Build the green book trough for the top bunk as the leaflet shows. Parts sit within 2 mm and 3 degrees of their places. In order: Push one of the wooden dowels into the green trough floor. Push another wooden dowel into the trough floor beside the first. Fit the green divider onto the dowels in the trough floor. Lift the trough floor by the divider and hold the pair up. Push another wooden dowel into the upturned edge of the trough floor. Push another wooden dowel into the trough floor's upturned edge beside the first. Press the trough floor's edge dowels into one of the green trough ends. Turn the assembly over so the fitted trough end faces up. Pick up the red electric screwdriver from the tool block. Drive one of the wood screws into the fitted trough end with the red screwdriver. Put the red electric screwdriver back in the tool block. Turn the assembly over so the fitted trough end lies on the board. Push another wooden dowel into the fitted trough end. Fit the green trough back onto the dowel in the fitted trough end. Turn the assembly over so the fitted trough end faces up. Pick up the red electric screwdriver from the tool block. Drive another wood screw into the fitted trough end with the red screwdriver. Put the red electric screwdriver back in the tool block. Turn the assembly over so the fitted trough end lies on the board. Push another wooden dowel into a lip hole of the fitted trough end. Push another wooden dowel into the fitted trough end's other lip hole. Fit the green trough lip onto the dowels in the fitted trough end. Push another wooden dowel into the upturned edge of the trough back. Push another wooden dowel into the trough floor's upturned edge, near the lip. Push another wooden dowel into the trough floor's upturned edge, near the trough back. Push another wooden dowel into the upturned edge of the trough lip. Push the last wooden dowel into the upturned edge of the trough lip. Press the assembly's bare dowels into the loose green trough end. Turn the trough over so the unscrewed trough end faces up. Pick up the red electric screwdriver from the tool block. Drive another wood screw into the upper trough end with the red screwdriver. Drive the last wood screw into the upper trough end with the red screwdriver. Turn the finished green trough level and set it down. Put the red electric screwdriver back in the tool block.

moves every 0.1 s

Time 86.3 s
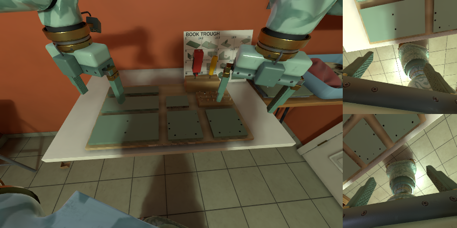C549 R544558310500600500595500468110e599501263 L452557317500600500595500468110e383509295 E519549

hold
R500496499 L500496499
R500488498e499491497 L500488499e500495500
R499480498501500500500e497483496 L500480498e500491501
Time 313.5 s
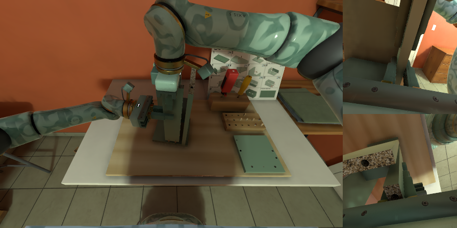C550 R498573321500600500483500401015e568525307 L500582319599500483483500401015e390565286 E500550

R500505500 L500503500
R500510500 L500508500
R500514500 L500513500
R501517500 L500516500
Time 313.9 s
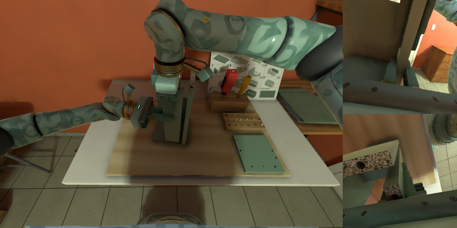C550 R497576321501600500483500401015e568526308 L500585319599499483483500401015e390566287 E500550

R501519501 L500519501
R501522501 L500522501
R500522501 L500522501
hold
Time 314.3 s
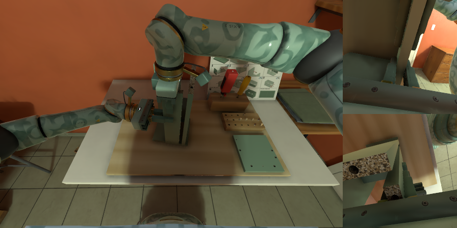C550 R497578321501600500483501401015e568528309 L500587320598498483483501402015e392568287 E500550

L501518501
R501517502
hold
hold
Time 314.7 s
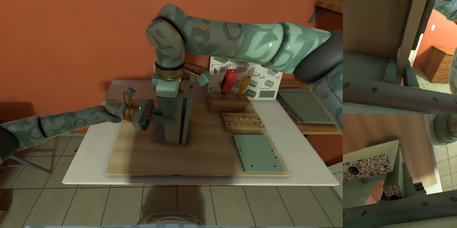C550 R498578321500600500483500401015e568528308 L500587319598498483483501402015e392568287 E500550

R500508500 L500509501499499501500
R500501499500500500517 L499501500500500500517
R500500499 L499499500
R500497499
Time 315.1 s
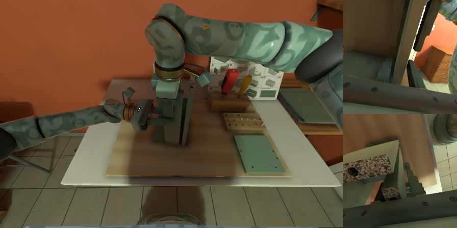C550 R498578320500600500484500401032e568527307 L500586318598498482482500402032e391568285 E500550

hold
R500495499e499500500 L498500500
R500478500e497490499 L487501503
R500458500 L474501504
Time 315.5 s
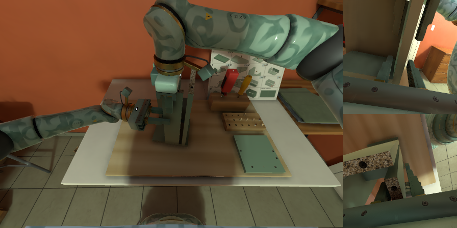C550 R497571320500600500483500401032e568526306 L496587319598498483483500402032e390567284 E500550

R500448498 L468500504
R503449498500500499485 L469501506499500500503
R519462502500501499500 L478502512493500501500
R537477506501502500500 L488504518486500503500
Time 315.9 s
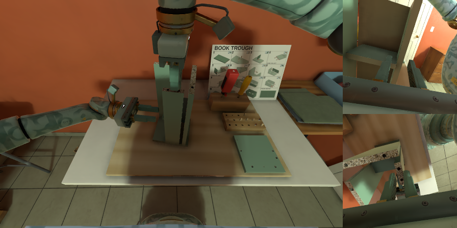C550 R503552321501600501482501402017e570512304 L485587323599498483483493402035e386565281 E500550

R549494508501502501500 L496506519482500504500
R551507508500502500500 L498507518481500504500e510494513
R548519510500502500500 L497506517482500504500
R544526512500502500500 L497506516482500504500
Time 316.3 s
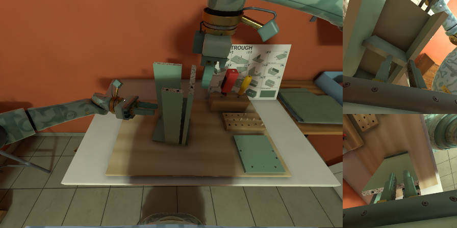C550 R524556325500600502480502402017e588514299 L483590331599499483484466407035e389562286 E500550

R542531513 L499506514481500503500
R540534513500502499500 L501505512482500503500
R538535514 L501505510482500504500
R537536515500501500500e524525489 L501504508482500504500
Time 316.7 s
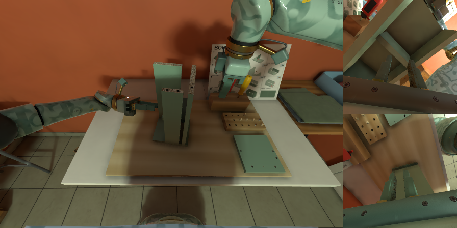C550 R541571330500600501478501403017e601522294 L483592336599500484487441420035e393562290 E500550

R537536515 L501503507482500503500
R536537514500501500500 L501503506482500503500
R536537514 L500502505481500503500
R536537513500501500500 L501501504481500503500
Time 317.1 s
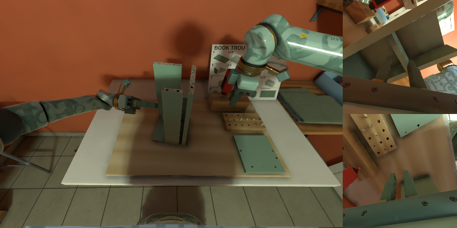C550 R556587336500600501477501403017e610532289 L483593339599500483490421440035e396561292 E500550

R536537513500502500500 L501501503482500503500
R536538513 L501500502482500503500
R535538511 L501500502482500503500
R535538510500501500500 L501500501482500502500
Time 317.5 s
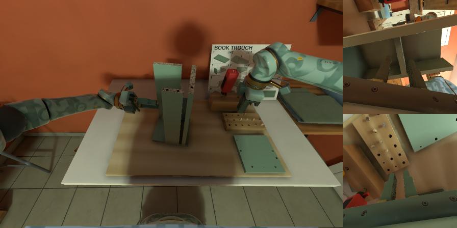C550 R572604341500600500475500403017e615539284 L484594340599500484494407464035e397559294 E500550

R535538510 L501500500482500502500
R533537510500501500500 L501500500481500503500
R522529507 L501500500481500503500
R510519503 L503500499483500503500
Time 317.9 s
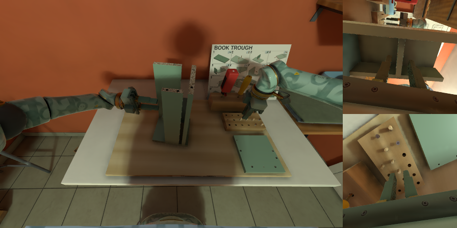C550 R584618345500600499474499403017e616546282 L484594340599500484498400491035e398558295 E500550

R502509500 L507500498488500502500
R500502500 L511500497493500501500
L509499498
hold
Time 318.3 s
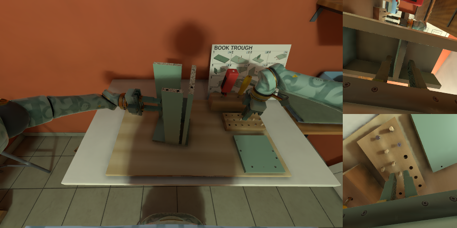C550 R584620345500600500474500403017e615547282 L488594340599500484500400500035e400558296 E500550

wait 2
L500500499
R500501499
R499506500
R498511501
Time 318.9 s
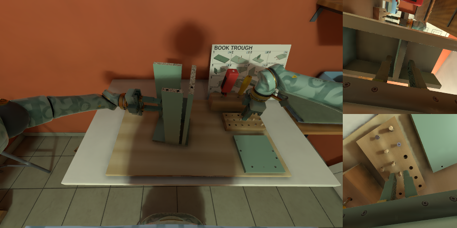C550 R584621345500600500474500403017e615547282 L488594340599500484500400500035e400558296 E500550

R498512501
R500511501
R500507500501500500500
R500502499
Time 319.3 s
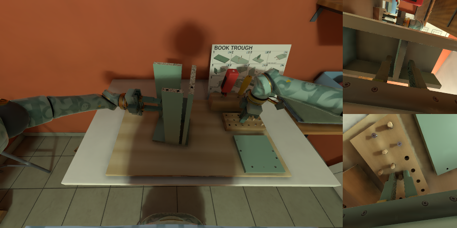C550 R583625345500600500474500403017e614550283 L488594339599500484500400500035e400558296 E500550

hold
hold
R500499500500500500483
hold
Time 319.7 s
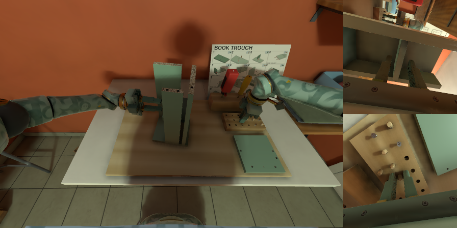C550 R583625345500600500474500403015e614550283 L488594340599500484500400500035e400558296 E500550

hold
R500500499
R500498499
R500488499
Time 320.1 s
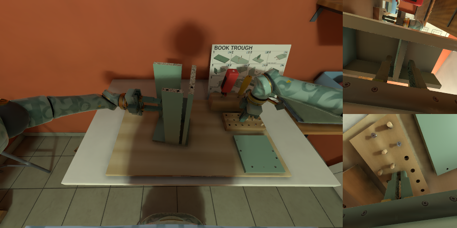C550 R583625345500600500474500403006e614550283 L488594339599500484500400500035e400558296 E500550

R498476500
R489466501
R479460502
R471458504
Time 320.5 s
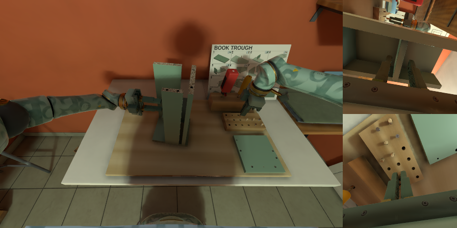C550 R579612346500600501474501403006e614544284 L488594340599500484500400500035e400558296 E500550

R468459505
R466461506
R465462506
R465462507
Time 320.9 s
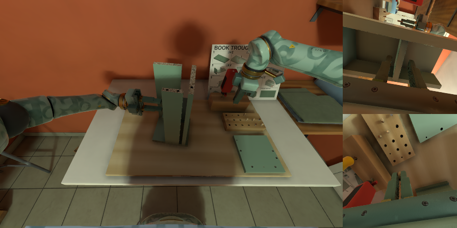C550 R565595349500600501474501404006e608536291 L488594339599500484500400500035e400558296 E500550

R465462508
R464463509
R464464510
R464464510
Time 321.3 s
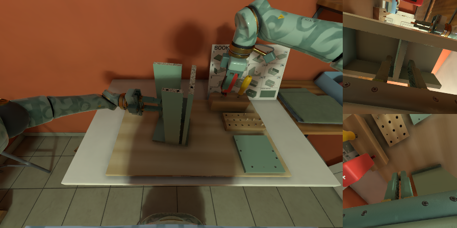C550 R549579353500600500474500404006e596527298 L488594339599500484500400500035e400558296 E500550

R464463509
R464463508
R463464507
R462465504
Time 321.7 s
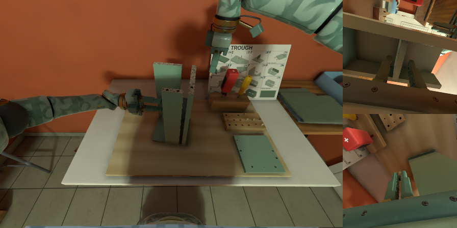C550 R534563357500600500474500404006e580518303 L488594339599500484500400500035e400558296 E500550

R461466501
R459470497500500500500
R456474494
R453481490
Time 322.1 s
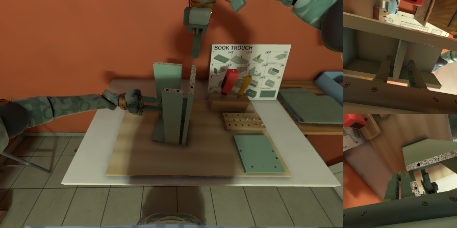C550 R516550357500600500474500404006e563510303 L488594339599500484500400500035e400558296 E500550

R454489488
R469499491
R485506495
R496506498
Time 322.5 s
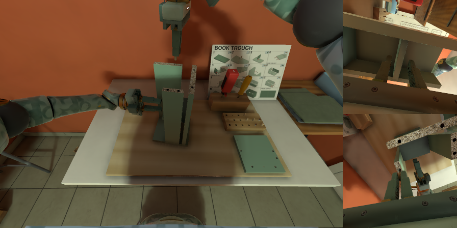C550 R502549353500600500474500404006e552509303 L488594340599500484500400500035e400558296 E500550

hold
hold
hold
R501503501
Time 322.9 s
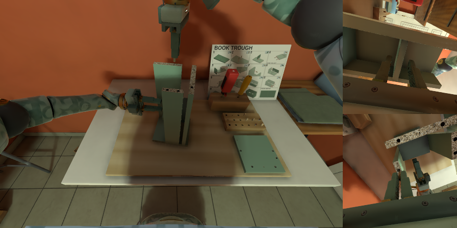C550 R502550353500600500474500404006e552509303 L488594340599500484500400500035e400558296 E500550

R501507502
R501508502
R500506500
R500505499
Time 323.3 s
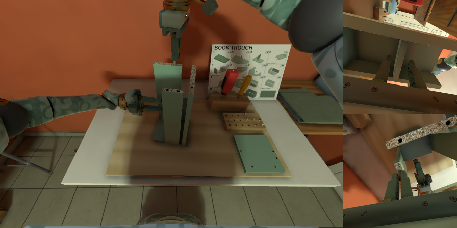C550 R502552354500600500474500404006e553511304 L488594339599500484500400500035e400558296 E500550

R500504499
R501502500
hold
R501501499
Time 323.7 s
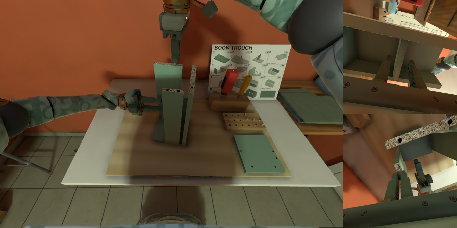C550 R502554354499600500474500404006e553512304 L488594340599500484500400500035e400558296 E500550

hold
hold
hold
hold
R500499499500500500510
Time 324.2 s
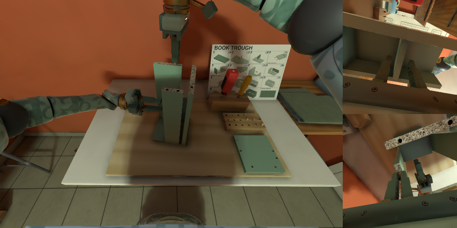C550 R502554354500600500474500404006e553512304 L488594339599500484500400500035e400558296 E500550

R500499499500500500508
R500499499
hold
R500496499
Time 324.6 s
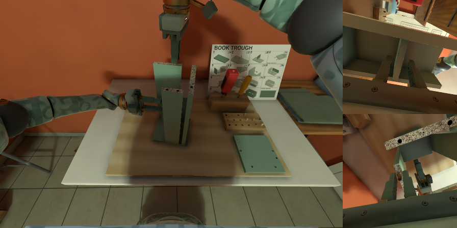C550 R502554354500600500474500404014e553512304 L488594339599500484500400500035e400558296 E500550

R500487499
R500484499
R500490499
hold
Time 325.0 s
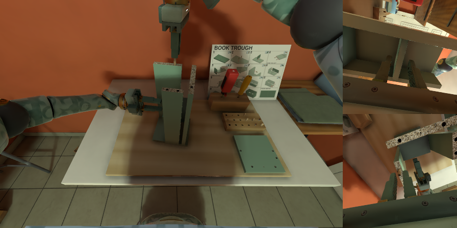C550 R502549354500600500474500404014e552509303 L488594340599500484500400500035e400558296 E500550

hold
R500500500500500500486
R500500499
hold
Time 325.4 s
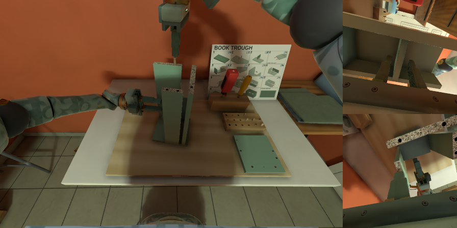C550 R502549354500600500474500404000e551509303 L488594339599500484500400500035e400558296 E500550

hold
hold
R499500498
R497502496
R498507497
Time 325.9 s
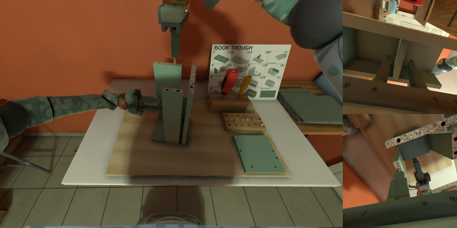C550 R501550353500600500474500404000e552509303 L488594339599500484500400500035e400558296 E500550

R499511499e503510504
R500513500
R501518500
R500521500
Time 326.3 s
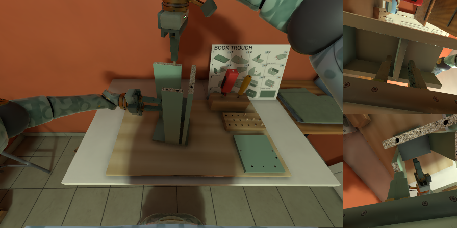C550 R501553353499600501474501404000e553512304 L488594340599500484500400500035e400558296 E500550

R500524500
R500522501
R500520501
hold
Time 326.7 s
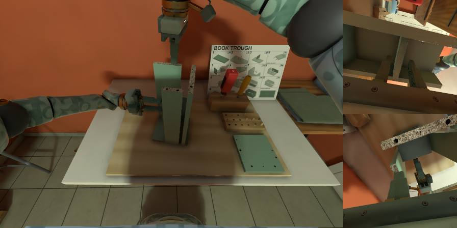C550 R501555354499600502474502404000e554513306 L488594340599500484500400500035e400558297 E500550

hold
hold
R501511502
R501503502
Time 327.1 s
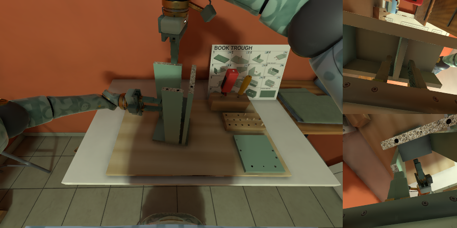C550 R501555353499600502474502404000e554513305 L488594340599500484500400500035e400558296 E500550

R500496501
R503490499499500499517
R520485497
R539488496 L500499499
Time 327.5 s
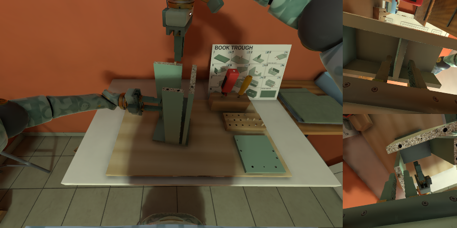C550 R507551353501600501473501404017e556510304 L488593339599500484500400500035e400557296 E500550

R551500497
R552511498
R549521498e549517496
R546526497
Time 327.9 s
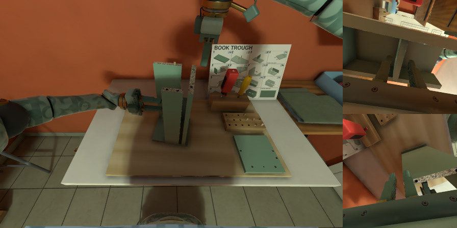C550 R528557352500600501473501404017e577513302 L488594340599500484500400500035e400558296 E500550

R545530496
R543532495
R541534495
R540534495
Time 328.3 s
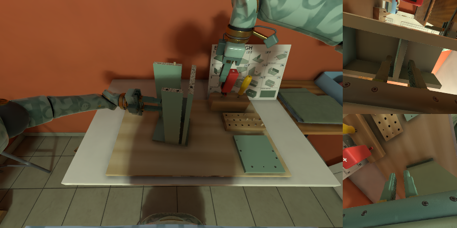C550 R546571350500600501474501404017e594522298 L488594340599500484500400500035e400558296 E500550

R539535495
R539536495
R538537495
R538537495
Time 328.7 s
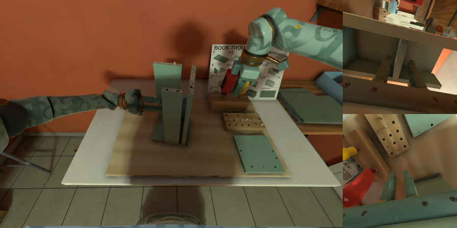C550 R563587348500600500474500404017e606530291 L488594340599500484500400500035e400558296 E500550

R538538496
R538538496
R537538497
R537538497
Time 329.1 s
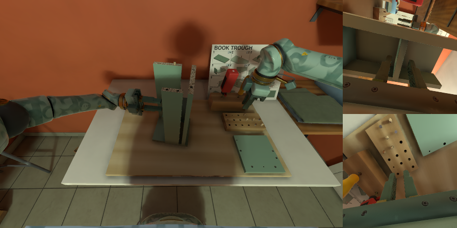C550 R579603346501600500474500404017e614538285 L488594340599500484500400500035e400558296 E500550

R536538498
R535536498
R524528498
R511519499
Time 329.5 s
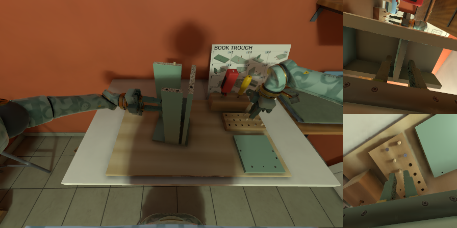C550 R591617345500600500474500404017e618545280 L488594340599500484500400500035e400558296 E500550

R503509500
hold
hold
R498506500500500501500
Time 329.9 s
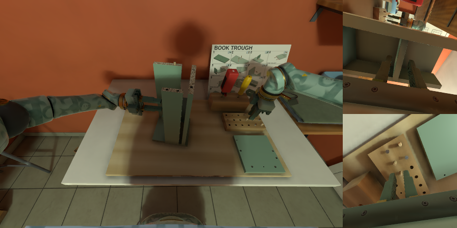C550 R592619345501600500474500404017e618546280 L488594340599500484500400500035e400558296 E500550

R497513500
R497515500
R498513500
R500508500
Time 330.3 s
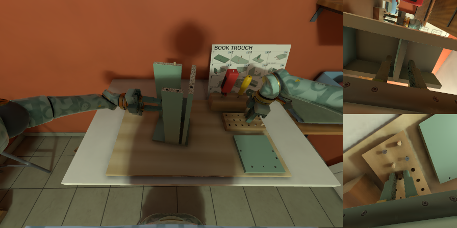C550 R591625345500600500474500403017e616549281 L488594340599500484500400500035e400558296 E500550

hold
hold
R500499499500500500483
hold
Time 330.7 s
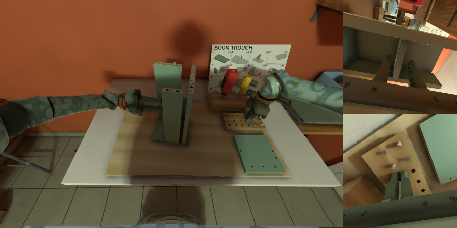C550 R591625345500600500474500403006e616549281 L488594340599500484500400500035e400558296 E500550

hold
hold
R500497500
R500488499
R498476498
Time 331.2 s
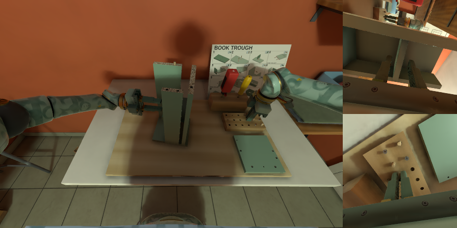C550 R591623345500600500474500403006e617548281 L488594340599500484500400500035e400558296 E500550

R488465496
R476459492
R468458490
R464459488
